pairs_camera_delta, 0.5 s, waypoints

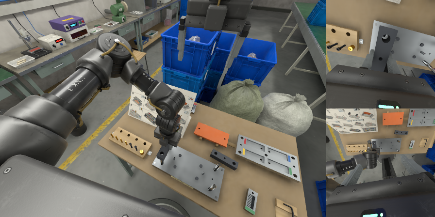R 105 -128 333, 0 66 75, 96 22 -19, 110. L 18 180 641, 0 66 76, 88 35 -30, 36. Base. Camera 756, 0 -66 -75

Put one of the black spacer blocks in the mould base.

R: position x=-2 y=+0 z=+0 rotation rx=+0.0 ry=+0.0 rz=+0.0 | L: position x=-1 y=+3 z=+4 rotation rx=+0.2 ry=+0.2 rz=-0.2 grip=-36 | base forward=+0 left=+0 turn_left=+0.0
